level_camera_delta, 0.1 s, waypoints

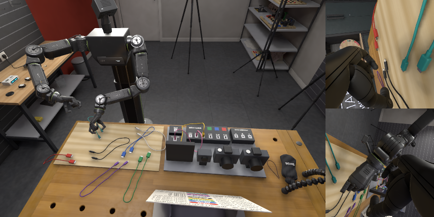R -554 724 787, 49 64 -58, 76 0 65, 24, tips 13 14 91, 14 65 91, 5 36 62, -8 34 56, -18 33 50. L -432 863 731, 44 66 -61, 80 2 60, 25, tips 13 -14 91, 13 -66 92, 5 -36 62, -8 -33 55, -18 -33 50. Base. Camera 925, -2 68 74, 100 4 0

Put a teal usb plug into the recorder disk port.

R501499499500500500499t500500500i500500500m500500500r500500501l500501499 L488514501502498499501t500500500i500501500m500499500r500499499l500500500
